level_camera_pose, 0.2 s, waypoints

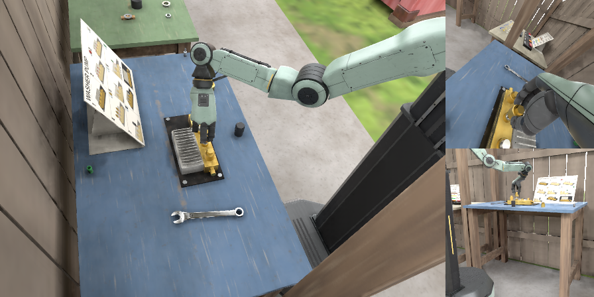R 36 854 700, 0 100 0, 5 0 -100, 25, tips 19 33 148, 30 78 150, 8 78 150, -13 51 68. Base. Camera 1817, 9 80 60, 99 -11 0
R509714425500600500505500400025t500500500i500500500m500500500r500500500 B500500500

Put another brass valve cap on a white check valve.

R509714425500600500505500400010t500511498i499496499m500494498r500499500
